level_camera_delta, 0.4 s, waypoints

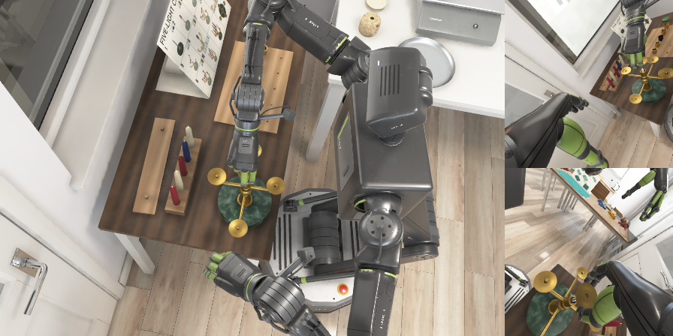R 46 1189 523, -1 100 1, -8 1 -100, 45, tips 15 17 124, 24 76 125, 6 78 125, -10 43 56, -22 42 51. L 23 1049 209, 0 100 0, 76 0 -65, 96, tips 15 12 123, 21 -106 124, 4 -106 125, -13 -107 122, -28 -104 102. Base. Camera 1448, 4 91 41, 100 -5 0

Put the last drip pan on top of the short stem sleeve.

R500503499500500500485t502520496i499490498m500490498r500500500l500500500 L500500499 B500500500
